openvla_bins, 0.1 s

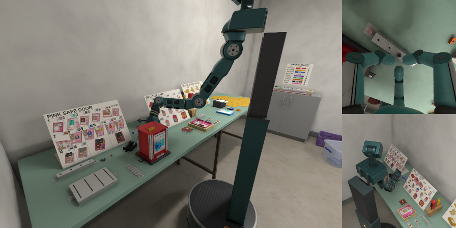R -121 158 1074, -1 94 35, 54 -29 79, 16, tips 0 -16 136, 14 8 136, -14 8 136. Base. Camera 559, 1 -94 -35

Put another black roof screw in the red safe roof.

128 132 130 129 128 128 14 128 128 128 128 128 128 128 128 128 128 128 128
